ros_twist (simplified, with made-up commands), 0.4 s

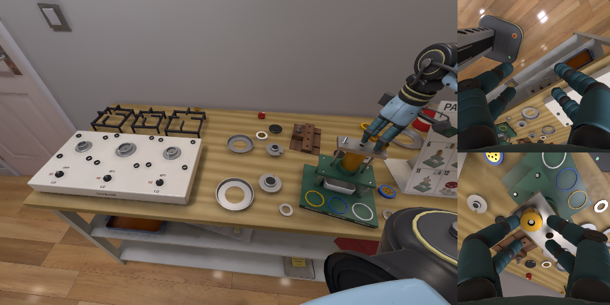R 291 -602 234, 7 1 -100, -10 100 0, 31, tips 19 -24 131, 19 24 131, -19 24 131, -19 -24 131. L 303 239 370, 0 0 -100, 94 33 0, 49, tips 19 33 131, 19 -33 131, -19 -33 131, -19 33 131. Base. Head -29 46. Camera 123 -40 613, 61 -33 -72, -48 -88 0

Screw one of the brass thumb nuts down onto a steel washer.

right_twist: {linear: {x: -0.026, y: 0.026, z: 0.001}, angular: {x: 0.00, y: -0.01, z: 2.08}}
right_gripper: {position: 0.031}
right_thumb: {thumb_x: 0.000, thumb_y: 0.000, thumb_z: 0.000}
right_index: {index_x: 0.000, index_y: 0.000, index_z: 0.000}
right_middle: {middle_x: 0.000, middle_y: 0.000, middle_z: 0.000}
right_ring: {ring_x: 0.000, ring_y: 0.000, ring_z: 0.000}
left_twist: {linear: {x: 0.000, y: 0.000, z: 0.000}, angular: {x: 0.00, y: 0.00, z: 0.00}}
left_gripper: {position: 0.050}
left_thumb: {thumb_x: 0.000, thumb_y: 0.000, thumb_z: 0.000}
left_index: {index_x: 0.000, index_y: 0.000, index_z: 0.000}
left_middle: {middle_x: 0.000, middle_y: 0.000, middle_z: 0.000}
left_ring: {ring_x: 0.000, ring_y: 0.000, ring_z: 0.000}
cmd_vel: {linear: {x: 0.000, y: 0.000}, angular: {z: 0.000}}
head: {pan: 0.00, tilt: 0.00}
